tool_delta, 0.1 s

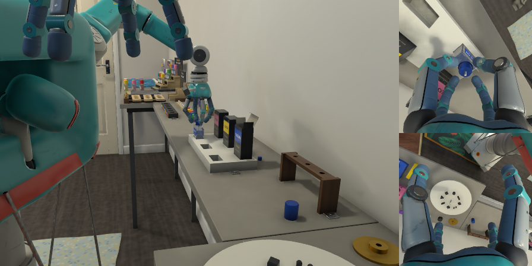R -86 -3 299, 0 100 0, 15 0 99, 126, tips 0 -73 123, 72 0 123, 0 72 123, -72 0 123. L 0 230 1068, 0 100 -2, -96 0 -29, 35, tips 0 24 123, 24 0 123, 0 -24 124, -24 0 123. Base. Camera 321, 0 25 97, 100 -1 0

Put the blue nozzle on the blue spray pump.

R500500500 L505498464500500499501t500500500i501500500m500500500r500500501 B500500500
